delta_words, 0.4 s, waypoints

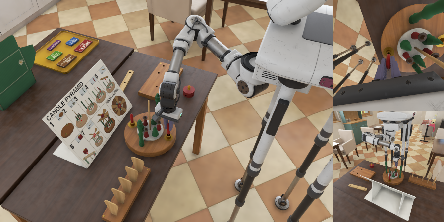R 11 1029 853, 1 100 -1, -91 1 41, 13. Base. Camera 1146, 0 73 68, 100 0 0

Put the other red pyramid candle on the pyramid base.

R down 8 away 2 close 13 B500500500
